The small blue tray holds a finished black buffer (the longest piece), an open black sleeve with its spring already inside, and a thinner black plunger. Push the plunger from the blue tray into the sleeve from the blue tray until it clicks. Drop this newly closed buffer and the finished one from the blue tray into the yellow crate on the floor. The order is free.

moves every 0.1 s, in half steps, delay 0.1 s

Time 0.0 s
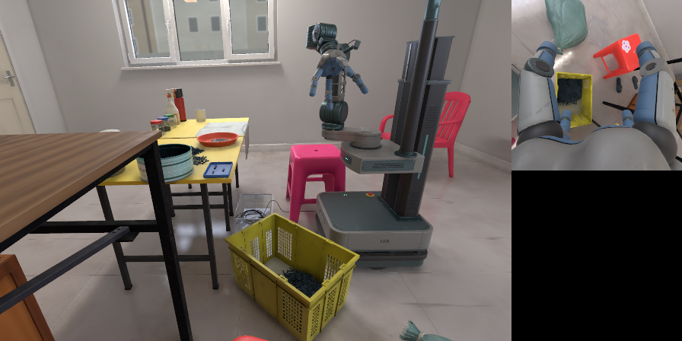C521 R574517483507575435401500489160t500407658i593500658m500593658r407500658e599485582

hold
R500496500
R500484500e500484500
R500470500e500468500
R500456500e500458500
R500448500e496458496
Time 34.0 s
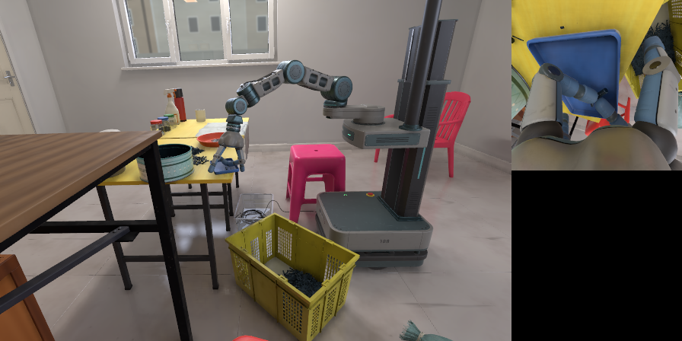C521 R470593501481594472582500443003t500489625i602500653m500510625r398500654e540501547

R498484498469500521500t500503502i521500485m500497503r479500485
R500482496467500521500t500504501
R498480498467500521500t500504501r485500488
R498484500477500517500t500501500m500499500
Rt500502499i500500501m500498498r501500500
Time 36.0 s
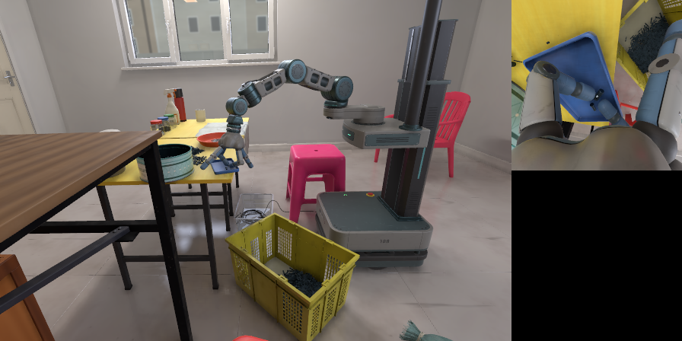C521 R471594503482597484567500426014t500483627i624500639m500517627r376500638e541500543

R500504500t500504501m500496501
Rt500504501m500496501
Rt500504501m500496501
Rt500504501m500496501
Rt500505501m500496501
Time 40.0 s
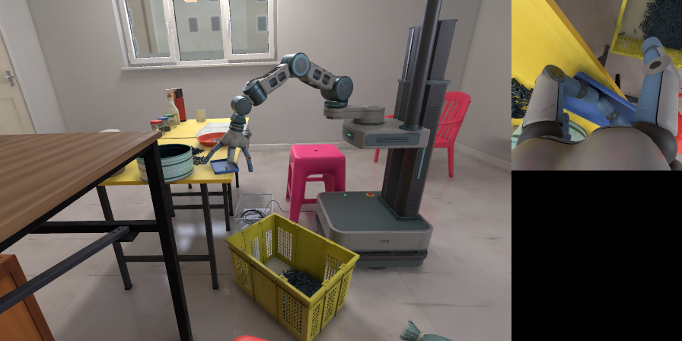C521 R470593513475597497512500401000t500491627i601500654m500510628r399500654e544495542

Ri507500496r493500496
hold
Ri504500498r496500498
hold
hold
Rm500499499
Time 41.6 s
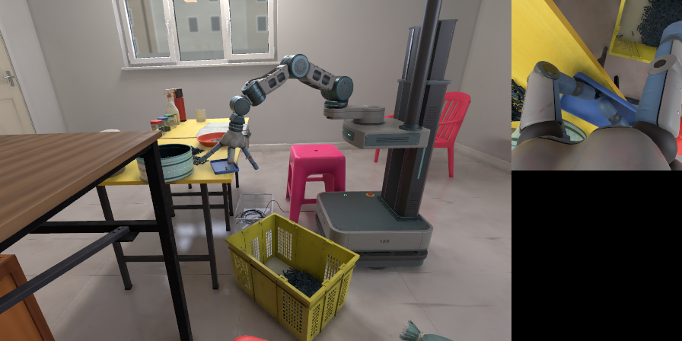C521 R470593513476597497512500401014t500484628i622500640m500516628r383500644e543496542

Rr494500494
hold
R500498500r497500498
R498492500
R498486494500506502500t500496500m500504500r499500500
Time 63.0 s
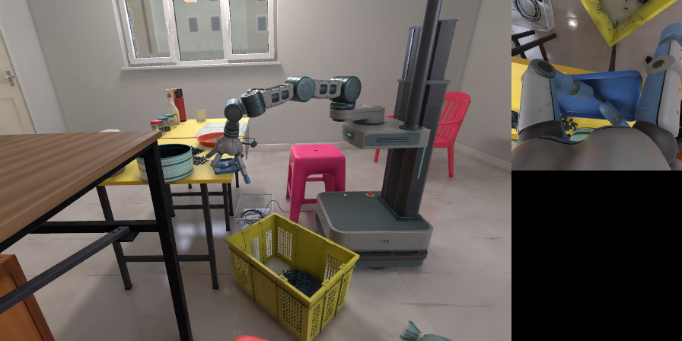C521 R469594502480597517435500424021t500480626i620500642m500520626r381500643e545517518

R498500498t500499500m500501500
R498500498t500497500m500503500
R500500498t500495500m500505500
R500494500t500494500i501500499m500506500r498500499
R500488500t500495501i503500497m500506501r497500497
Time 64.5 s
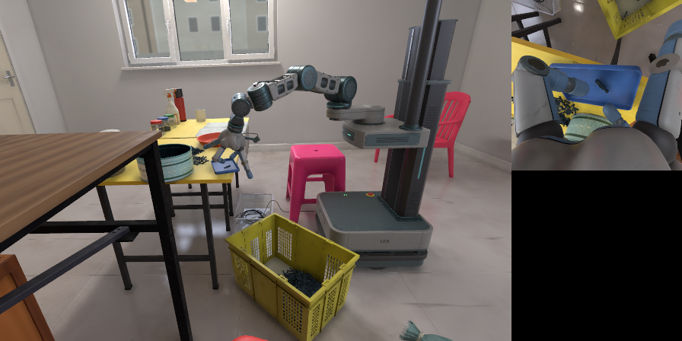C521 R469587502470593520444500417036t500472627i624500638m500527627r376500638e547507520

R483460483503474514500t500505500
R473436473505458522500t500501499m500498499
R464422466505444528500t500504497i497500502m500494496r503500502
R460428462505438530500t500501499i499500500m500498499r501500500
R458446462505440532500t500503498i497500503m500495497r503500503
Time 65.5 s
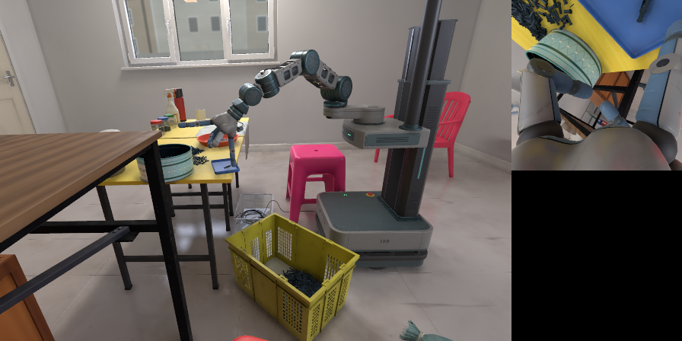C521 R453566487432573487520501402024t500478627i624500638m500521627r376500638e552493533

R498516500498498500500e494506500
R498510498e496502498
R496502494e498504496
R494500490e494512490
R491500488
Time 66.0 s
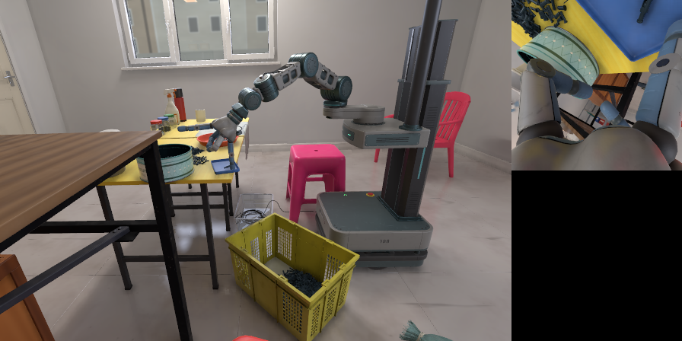C521 R452569486432572485521500402024t500478627i624500638m500522627r376500638e551495533

R489500488
R487500485
R487500481
R487500483
R487500483
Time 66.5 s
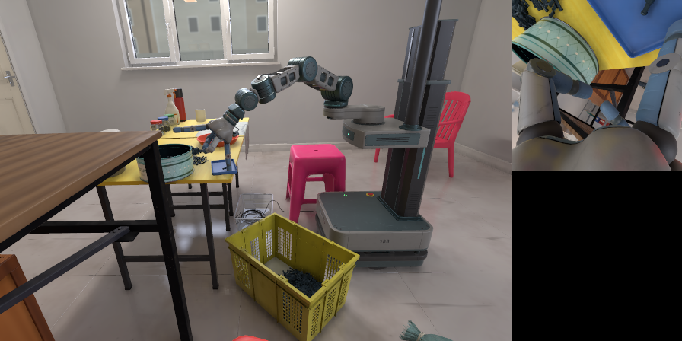C521 R449569482432572485521500402024t500478627i624500638m500522627r376500638e549499529

R487500483
R487500485
R489498486
R491500488
R494500490
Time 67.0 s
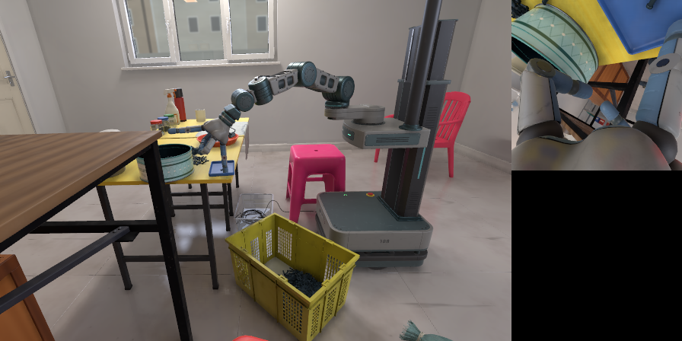C521 R446569477432572485521500402024t500478627i624500638m500522627r376500638e548503525

R496500492
R496498496
hold
hold
hold
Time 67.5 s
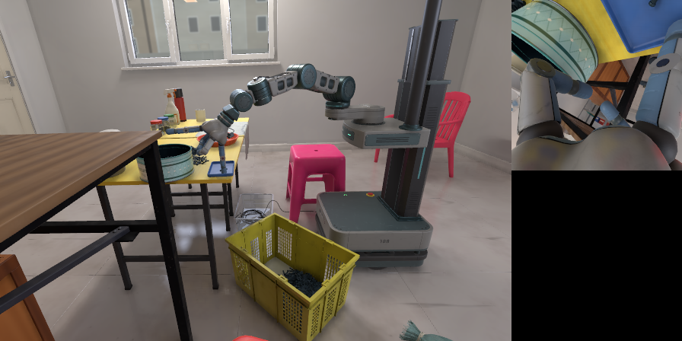C521 R445569476432572485521500402024t500478627i624500638m500522627r376500638e547505523

R500492504
R502484506502498500500
R513482515504492494500
R527492523505482486500t500504500m500496500
R540514536509472478500t500502498i499500501m500496497r501500501
R550542542513464469500t500504500i499500500m500496500r501500500
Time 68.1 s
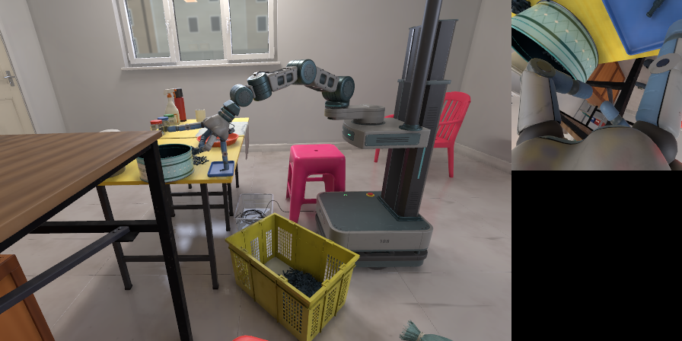C521 R448567479436575483527501404023t500479627i624500638m500521627r376500638e548500528

R552566542513462469500t500503498i499500501m500495497r502500501
R548580538511464471500t500501501i501500499m500499501r500500499
R537572528509472478500t500502499i498500502m500496498r502500502
R527552519507480484500t500500502i500500499m500502502r499500500
R514528509t500500501r500500501
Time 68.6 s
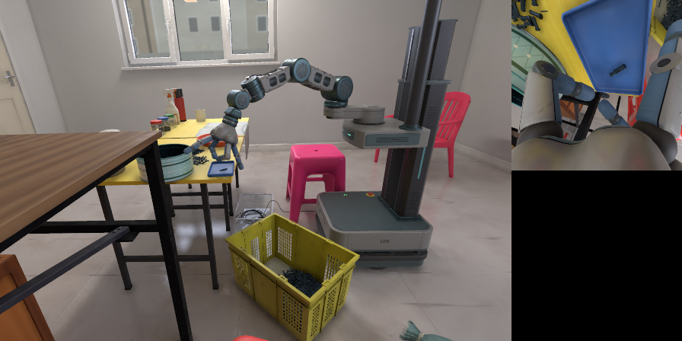C521 R460583488462590476555501417014t500483626i624500638m500516626r377500638e543500538

Rm500502502r498500499
R500502502500500498500i501500499
hold
hold
R502512498506500492500i499500501
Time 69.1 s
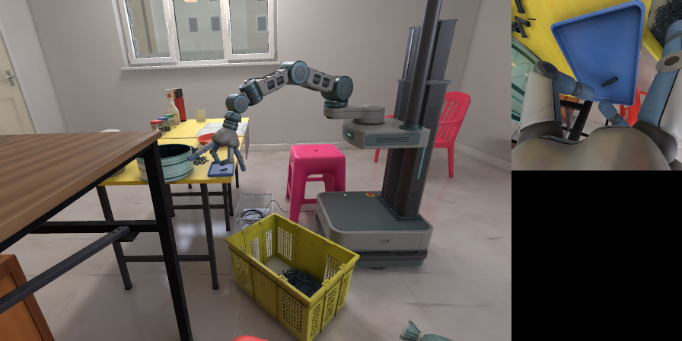C521 R462587490467591476559500419015t500483627i624500638m500517627r376500638e542502539

R504524496511502483500i500500501
R504534494513502481500
R504532496513502483500
R504524500508502490500
R504516498
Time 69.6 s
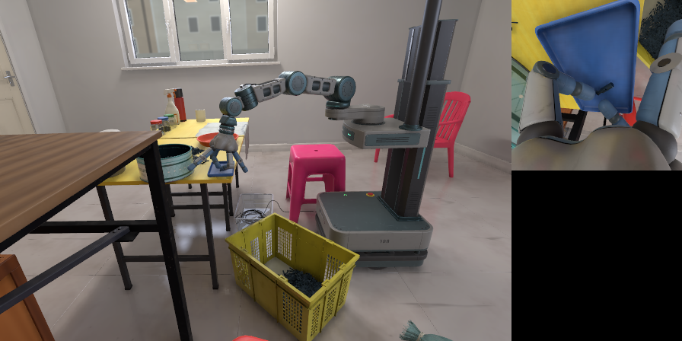C521 R463593489479597485558500419015t500483627i624500638m500517627r376500638e539514532

hold
hold
Rt500504501m500496501
hold
Rt500504501m500496501
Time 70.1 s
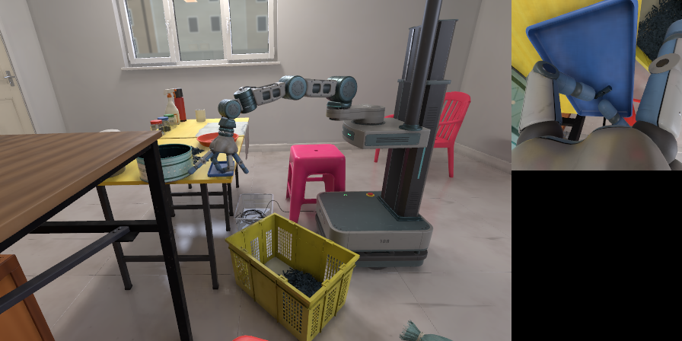C521 R464594489480597486558500418013t500484627i624500638m500516627r376500638e539516531

R500504500t500505501m500496501
Rm500495501
R500504500t500505501
Rt500499500m500500499
Rt500501499i499500501m500499498r501500501
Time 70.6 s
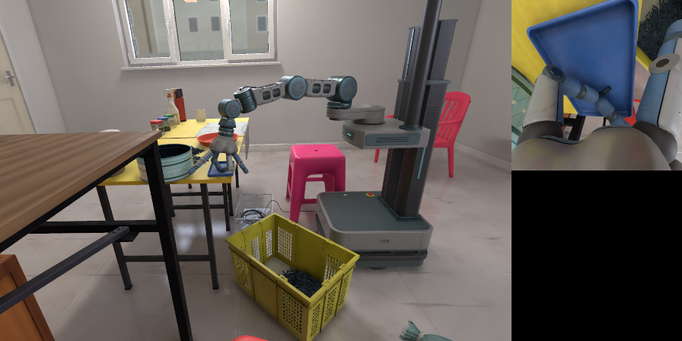C521 R464594489480597486558500418000t500491628i624500638m500510628r376500638e539516531

Rt500501498i496500504m500498497r505500504
R500500500i493500506r507500506
R500496500i493500506r507500506
R502490500i494500505r507500505
R502484502i494500504m500498500r507500505
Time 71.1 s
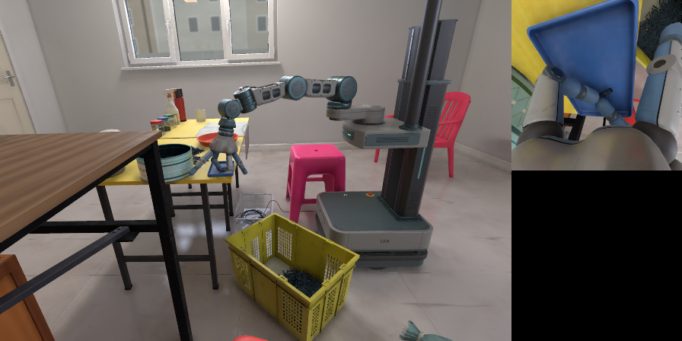C521 R464594489480597486558500418000t500491626i618500643m500510626r382500643e539516531

R502476502496500506500i498500502m500499500
R502474504492500510500r505500503
R502478504494500508500t500501500i498500501r503500502
Ri501500499r501500501
hold
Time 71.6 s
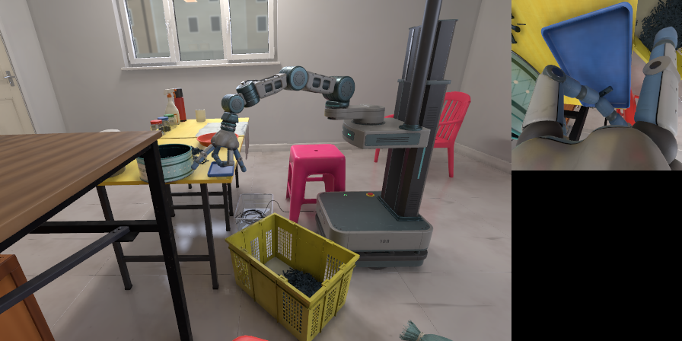C521 R464589490475595483557500418000t500491627i614500647m500510627r390500649e541507535

Ri499500501m500498499r499500499
hold
hold
Ri502500498
Ri504500497
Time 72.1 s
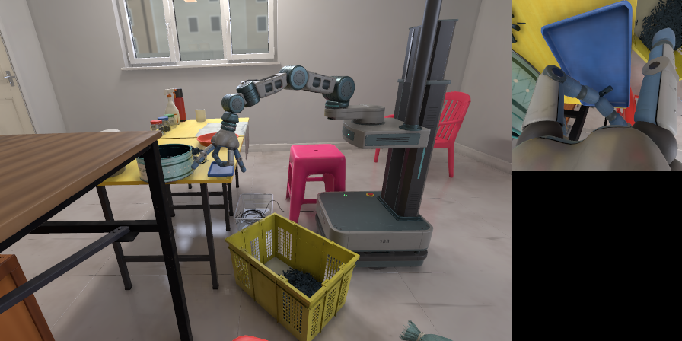C521 R464589490475595483558500418000t500491627i613500648m500510627r389500648e541506535

R510498504
R528494509500498500500i499500500
R558492503502490500500i500500499e529450523
R592492490504482498500
R615494475508474498500i497500502
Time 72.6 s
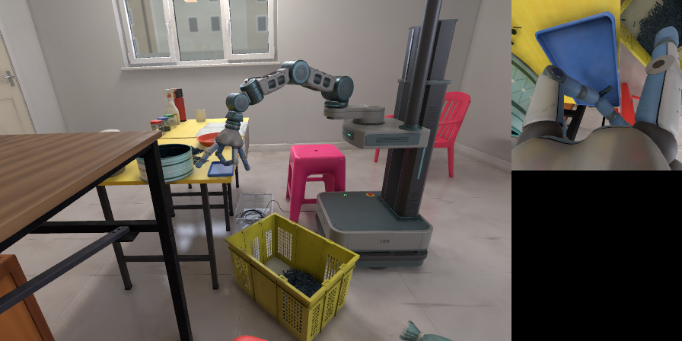C521 R470588490475595482560501420000t500491627i614500646m500510627r389500648e544500537

R627498464508468496500
R624514462510464496500t500502499m500498498r501500501
R617534467512460493500i495500503m500497498r503500502
R609560469514456493500i495500503m500498498r504500503
R599582474514450493500i497500502r502500501
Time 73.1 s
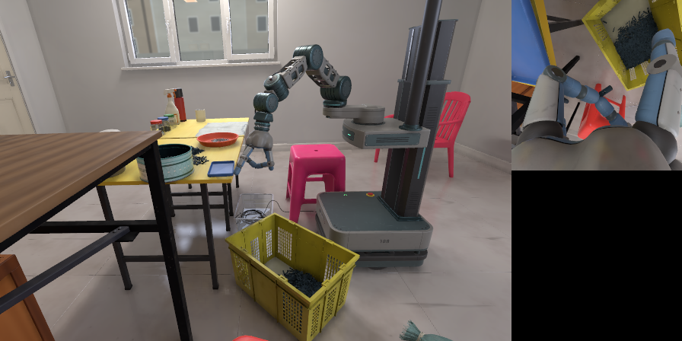C521 R502590482483597484581504441000t500492628i611500648m500510627r390500649e557488535

R593596478514448493500i500500501r499500500
R591598478514448493500i501500500r499500499
R583604480512452493500i499500500m500497498r500500501
R567612483510458496500t500502498i500500499m500497497r503500502e508576454
R546620488508468498500i498500501r504500502
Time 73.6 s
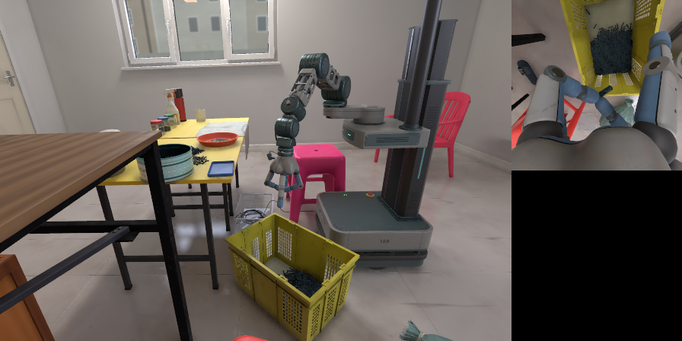C521 R527615476495599491599504485000t500492628i609500650m500510627r391500650e561498522

R530628491506476498500i493500504m500496497r501500501
R520634491506480498500i494500504r503500502
R516636493504480498500i492500504r504500502
R516634493504480500500i494500503r501500500
R516632493504482500500r501500500
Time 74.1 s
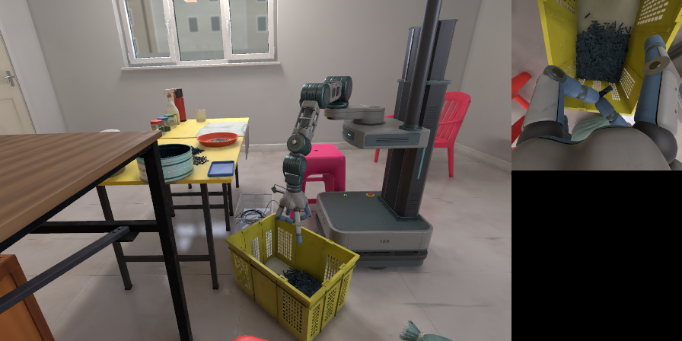C521 R536650474499600497600501510000t500492628i603500653m500510627r395500653e560526511

R514612493502486500500r503500501
R510582496500490500500i498500501r505500503
R504546496500494502500
R500518498r505500502
Ri501500500r501500500
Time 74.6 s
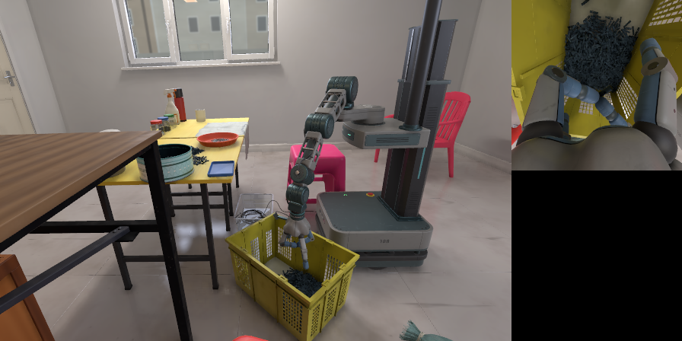C521 R540676473501600501598499522000t500492628i598500656m500510628r400500655e566553508

R498500500i504500498m500498498r497500498
Ri508500496r492500496
Ri509500495r491500495
Rt500501499i509500495r492500495
hold
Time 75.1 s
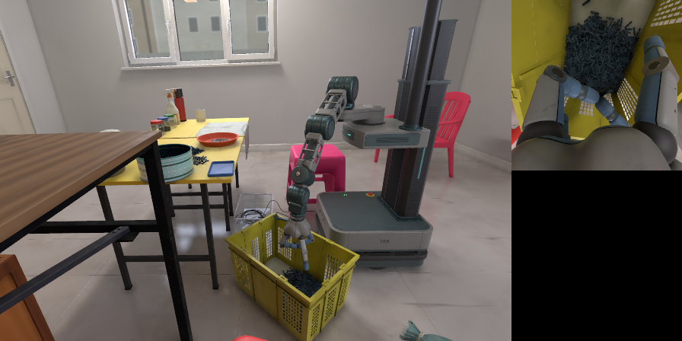C521 R540676473500600500598500522000t500492627i604500653m500510628r396500652e566554508

R500500500
R500506500i503500498r497500499
R500516500e500518504
R500526500e498528502
R500534500r498500498e498534500
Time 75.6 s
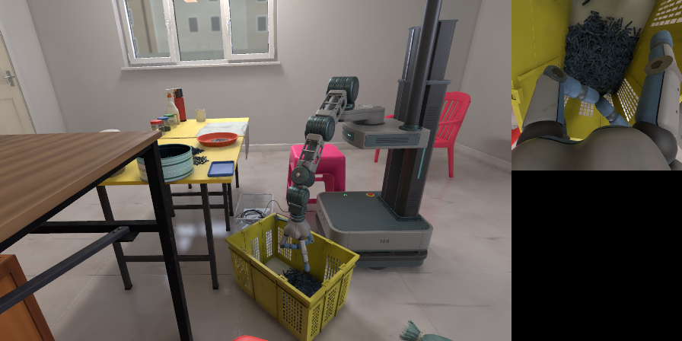C521 R540678473500600500598500522000t500492627i611500649m500510628r389500649e566556508

R500540498r495500496e500542500
R500550500e502552500
R500558500r501500500e504562502
R500556500e504558502
R500550500e502552500
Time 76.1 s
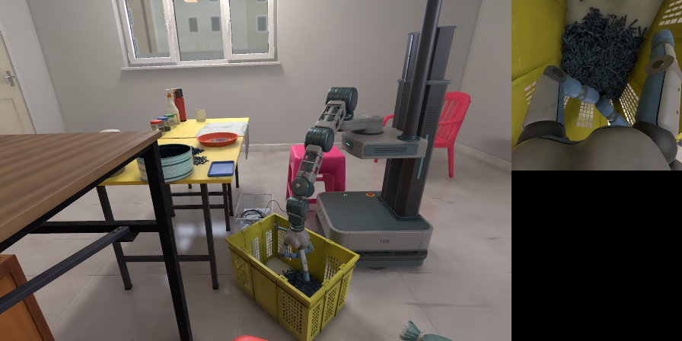C521 R540690473500600500598500522000t500492627i611500648m500510628r385500646e567568508

R500542500e498542500
R500544500e500544500
R498546500e500546500
R500546500e500546500
R500544500e500544500
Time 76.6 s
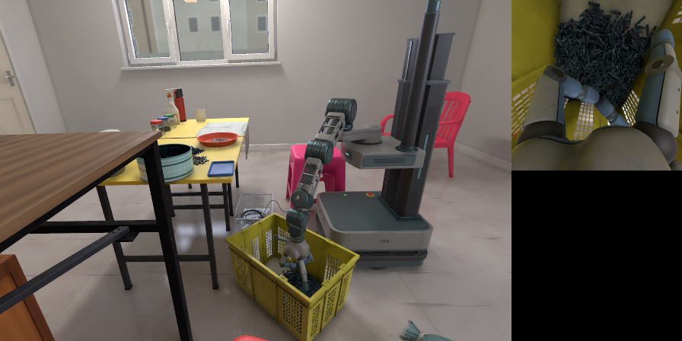C521 R539703473500600500598500522000t500492627i611500648m500510628r388500647e567581508

R500542500e498540500
R500544500e500546500
R500542500e500542500
R500542500e500542500
R500540500e498540500
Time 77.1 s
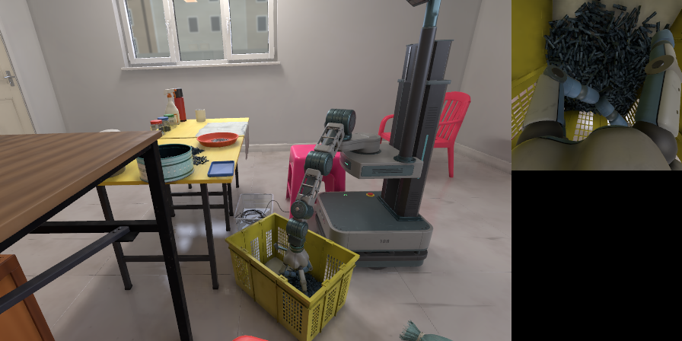C521 R540715473500600500598500522000t500492627i611500648m500510628r388500647e567593508

R500546500e500546500
R500546500e500546500
R500546500e500546500
R500544500e498544500
R500544500e498542500
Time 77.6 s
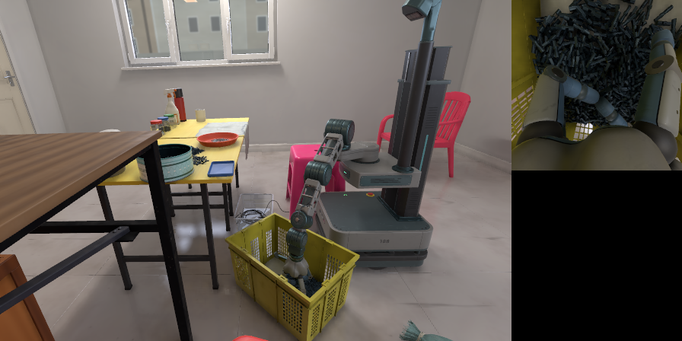C521 R540727473500600500598500522000t500492627i611500648m500510628r388500647e567605508

R500538500e496536498
R498528500e494526498
R498518500e496518500
R500510500
hold
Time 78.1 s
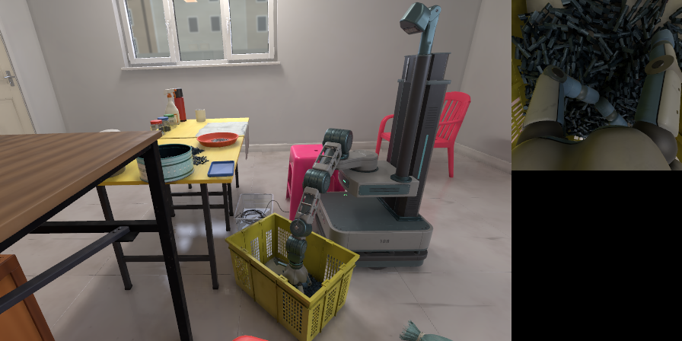C521 R539735473500600500598500522000t500492627i611500648m500510628r388500647e566613508

hold
hold
hold
Rr501500501
Rt500497499i504500497m500501499r497500499
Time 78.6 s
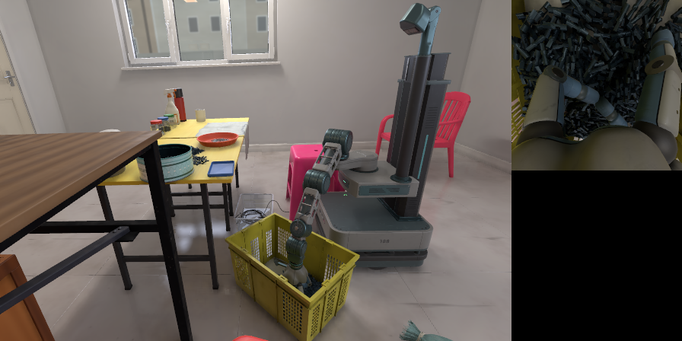C521 R539736473500600500598500522000t500492627i611500648m500510628r388500647e566614508

Rt500492500i509500493m500507500r493500495
Rt500488501i512500490m500511501r490500492
Rt500491501m500510501r491500492
Rt500495500i506500495m500506500
Rr497500497
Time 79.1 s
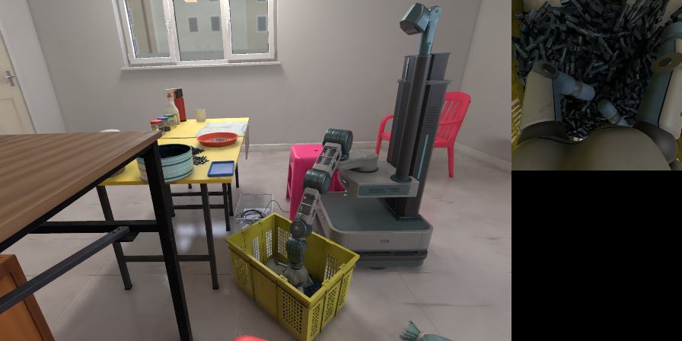C521 R539736473500600500598500522018t500481628i622500640m500518628r379500641e566614508

Rr499500499
R500494500
R500474500
R500446500
R500408500
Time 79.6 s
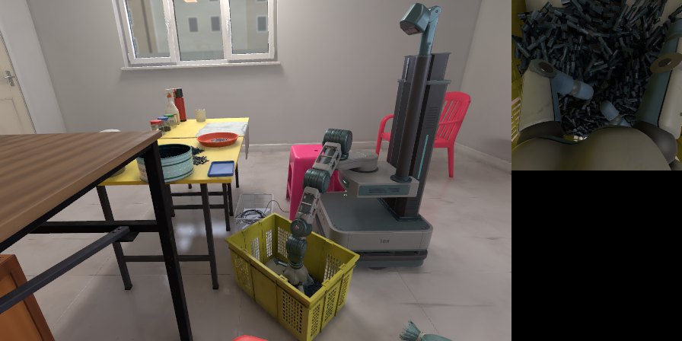C521 R539734473500600500598500522022t500480627i624500638m500521627r376500638e565611508

R500380500
R500366500
R500364500
R500362500
R500362500
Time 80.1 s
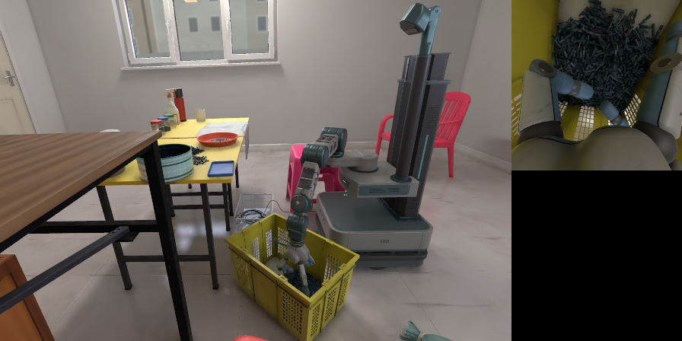C521 R539703472499600499598501522022t500480627i624500638m500521627r376500638e563581510

R502364500
R500374500
R500402500
R500434500
R500466500
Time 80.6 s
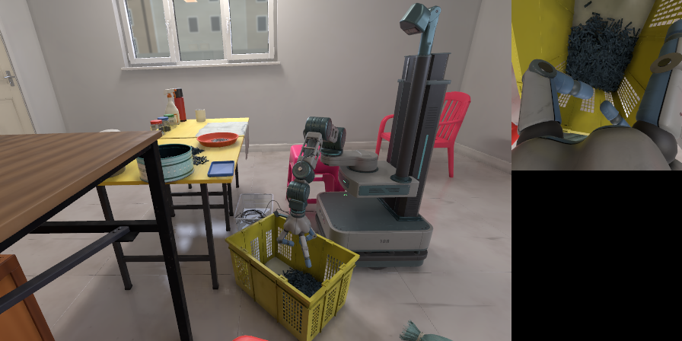C521 R539670473499600500598501522022t500480627i624500638m500521627r376500638e567555518

hold
hold
hold
hold
hold
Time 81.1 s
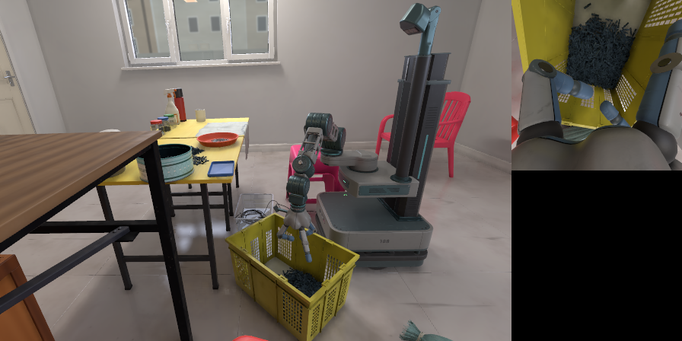C521 R540666473500600500598500522022t500480627i624500638m500521627r376500638e567553519

hold
hold
hold
hold
hold
